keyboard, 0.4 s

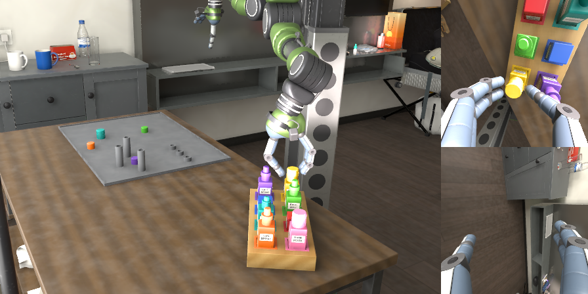R -65 299 2175, -33 77 54, -40 -63 66, 126, tips 0 -75 146, 12 74 147, -12 74 147. L 180 461 1056, 20 98 1, -98 20 -2, 35, tips 0 27 145, 12 -25 146, -12 -25 146. Base. Camera 574, 1 36 93, 100 -2 0

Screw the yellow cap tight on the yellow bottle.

L> s1 q47
